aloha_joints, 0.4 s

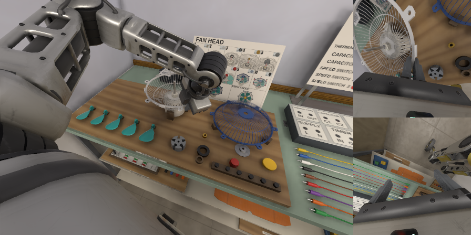R joints 77 111 -50 140 -65 104 -15, 206 -365 258, 0 0 -100, -76 65 0, 110. L joints 106 37 -113 115 -105 91 43, 438 204 147, 26 38 -89, -51 -73 -46, 6. Torso joints 424. Base. Head 32 47. Camera 108 43 477, 58 36 -73, 53 -85 0
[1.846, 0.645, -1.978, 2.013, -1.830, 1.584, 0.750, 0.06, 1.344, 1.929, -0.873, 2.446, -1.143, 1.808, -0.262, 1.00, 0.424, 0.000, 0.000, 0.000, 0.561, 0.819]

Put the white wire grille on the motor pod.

[1.846, 0.651, -1.977, 2.010, -1.828, 1.579, 0.738, 0.15, 1.344, 1.928, -0.873, 2.446, -1.143, 1.808, -0.261, 1.00, 0.424, 0.000, 0.000, 0.000, 0.561, 0.819]
